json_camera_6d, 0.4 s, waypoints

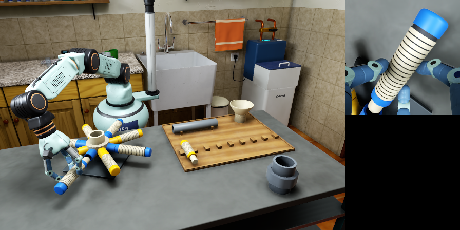R -330 188 822, 35 87 34, -91 23 35, 39, tips 0 -29 146, 22 15 145, -22 15 145. Base. Camera 594, -2 -90 -44
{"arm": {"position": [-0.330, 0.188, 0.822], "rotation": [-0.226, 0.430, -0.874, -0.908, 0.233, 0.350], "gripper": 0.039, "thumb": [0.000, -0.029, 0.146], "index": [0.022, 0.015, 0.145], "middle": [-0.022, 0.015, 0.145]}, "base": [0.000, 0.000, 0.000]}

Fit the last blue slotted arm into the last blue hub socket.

{"arm": {"position": [-0.327, 0.184, 0.835], "rotation": [-0.234, 0.429, -0.872, -0.909, 0.222, 0.353], "gripper": 0.024, "thumb": [0.000, -0.015, 0.141], "index": [0.009, 0.005, 0.139], "middle": [-0.010, 0.005, 0.140]}, "base": [0.000, 0.000, 0.000]}
